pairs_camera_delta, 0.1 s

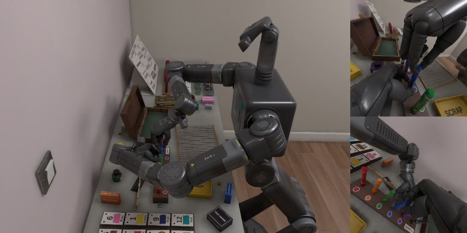R -62 128 1298, -2 83 55, -100 3 -8, 3, tips 12 33 125, 18 57 126, 7 45 77, -9 40 69, -21 39 61. L -67 194 1343, 73 57 37, -1 56 -83, 3, tips 17 -34 124, 16 -59 126, 7 -45 63, -10 -43 56, -22 -42 51. Base. Camera 980, 2 -83 -56

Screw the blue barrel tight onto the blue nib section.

R: position x=+0 y=+0 z=+0 grip=-2 thumb thumb_x=+6 thumb_y=+9 thumb_z=-3 index index_x=+0 index_y=-8 index_z=-3 middle middle_x=+0 middle_y=+0 middle_z=-1 ring ring_x=+0 ring_y=+0 ring_z=-1 little little_x=+0 little_y=+0 little_z=+0 | L: position x=+0 y=+0 z=+0 grip=-3 thumb thumb_x=+2 thumb_y=-9 thumb_z=-2 index index_x=+1 index_y=+9 index_z=-3 middle middle_x=+0 middle_y=+0 middle_z=+0 ring ring_x=+0 ring_y=+0 ring_z=+0 little little_x=+0 little_y=+0 little_z=+0
